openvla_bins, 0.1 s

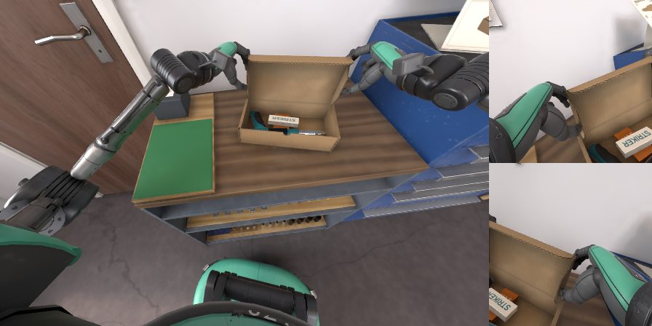R 262 -222 426, -34 1 94, 4 -100 3, 48, tips 13 14 124, 24 77 126, 6 77 125, -10 40 66, -21 39 59. L 6 -249 464, 57 13 81, -20 98 -2, 45, tips 13 -16 124, 23 -78 126, 6 -74 125, -10 -40 66, -22 -39 60. Base. Head 12 42. Camera 1178, -5 -56 -83

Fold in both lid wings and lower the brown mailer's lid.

126 133 126 134 128 128 72 128 133 127 128 126 127 128 126 127 128 128 128 129 128 127 128 133 126 134 129 127 110 128 128 128 128 128 128 128 129 128 128 128 128 128 128 128 128 128 128 128 128
